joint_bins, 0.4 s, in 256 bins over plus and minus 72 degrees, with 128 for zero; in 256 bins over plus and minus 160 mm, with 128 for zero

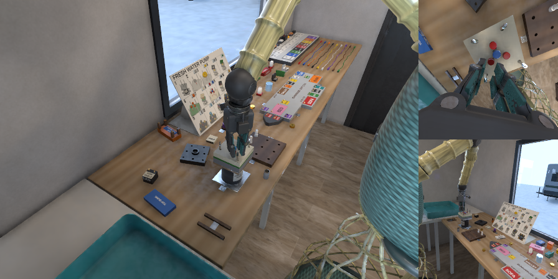R joints 128 2 47 117 -61 -42 122, 544 118 185, -1 0 -100, -58 -82 1, 21. Torso joints 713. Base. Camera 193 676 744, 50 -60 -63, -77 -64 0

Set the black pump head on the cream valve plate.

129 134 131 121 134 119 123 47 129 128 128 128
